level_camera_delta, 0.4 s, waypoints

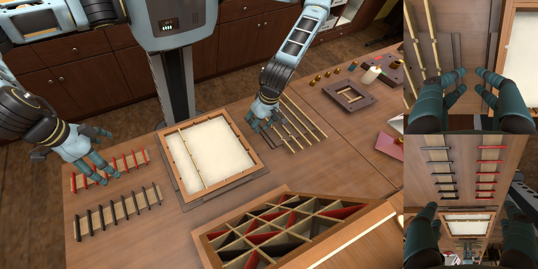R -262 450 234, 27 95 12, -41 0 91, 112, tips 19 -66 131, 19 66 131, -19 66 131, -19 -66 131. L 196 556 412, 0 100 -1, -91 0 -41, 14, tips 19 15 131, 19 -15 131, -19 -15 131, -19 15 131. Base. Camera 622, -1 83 56, 100 1 0

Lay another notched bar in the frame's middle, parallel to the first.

R500500500500500500500 L568518530501500500499t500500500i500500500m500500500r500499499 B500500500
